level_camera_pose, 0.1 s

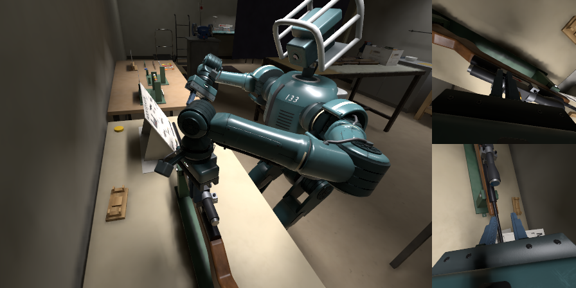R -67 333 707, -31 69 -66, -77 -59 -25, 30. L -24 392 362, 0 100 0, -57 0 82, 7. Base. Camera 629, 4 55 83, 100 -7 0
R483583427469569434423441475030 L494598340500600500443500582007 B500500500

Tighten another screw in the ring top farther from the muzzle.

L494598341500600500488500599000
